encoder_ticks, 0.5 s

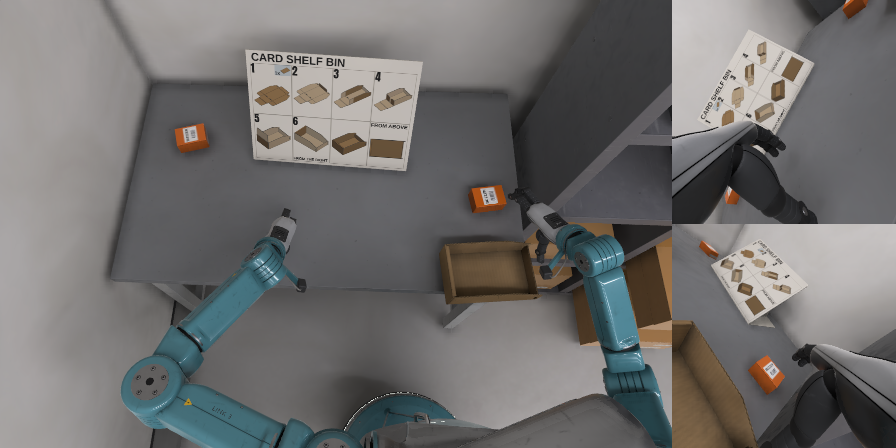R joints 39 20 -22 99 30 -74 3, 588 -161 115, 16 7 -98, 90 41 18, 96, tips 15 -34 109, 21 126 109, 5 128 111. L joints 70 77 -80 110 44 -45 35, 508 409 97, 11 21 -97, -97 21 -6, 89, tips 15 5 125, 21 -99 125, 4 -99 125. Torso joints 316. Base. Camera 141 238 1167, 37 4 -93, 9 -100 -1
2494,2273,1802,3176,2390,1207,2079,96,15,-34,109,21,126,109,5,128,111,2842,2929,1132,3297,2552,1531,2441,89,15,5,125,21,-99,125,4,-99,125,316,0,0,2048

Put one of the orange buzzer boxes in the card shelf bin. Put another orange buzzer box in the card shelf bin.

2493,2272,1802,3177,2389,1208,2080,96,15,-34,108,22,127,109,4,128,111,2810,2930,1163,3144,2483,1494,2552,89,15,5,125,21,-99,126,4,-100,125,316,0,0,2048
